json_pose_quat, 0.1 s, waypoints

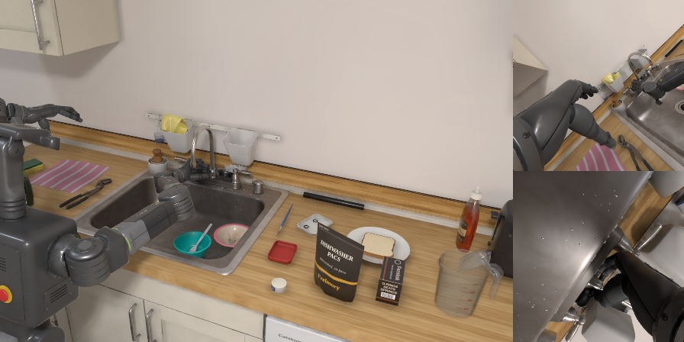R 804 -175 46, 62 -78 -8, 79 62 0, 21, tips 16 28 124, 23 65 125, 5 62 125, -10 40 58, -21 40 53. L 441 175 290, 50 -23 -84, -76 35 -55, 96, tips 15 12 123, 21 -106 124, 4 -106 125, -13 -107 122, -28 -104 102. Base. Camera -639 -949 865, 83 33 -45, 38 -92 2
{"right": {"position": [0.804, -0.175, 0.046], "rotation": [0.609, 0.322, 0.662, -0.295], "gripper": 0.021, "thumb": [0.016, 0.028, 0.124], "index": [0.023, 0.065, 0.125], "middle": [0.005, 0.062, 0.125], "ring": [-0.010, 0.040, 0.058], "little": [-0.021, 0.040, 0.053]}, "left": {"position": [0.441, 0.175, 0.290], "rotation": [0.152, -0.515, 0.808, -0.242], "gripper": 0.096, "thumb": [0.015, 0.012, 0.123], "index": [0.021, -0.106, 0.124], "middle": [0.004, -0.106, 0.125], "ring": [-0.013, -0.107, 0.122], "little": [-0.028, -0.104, 0.102]}, "base": [0.000, 0.000, 0.000]}

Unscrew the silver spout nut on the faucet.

{"right": {"position": [0.805, -0.175, 0.045], "rotation": [0.625, 0.284, 0.679, -0.260], "gripper": 0.006, "thumb": [0.022, 0.077, 0.094], "index": [0.020, 0.035, 0.112], "middle": [0.005, 0.036, 0.110], "ring": [-0.010, 0.041, 0.057], "little": [-0.021, 0.041, 0.052]}, "left": {"rotation": [0.153, -0.515, 0.808, -0.242]}}
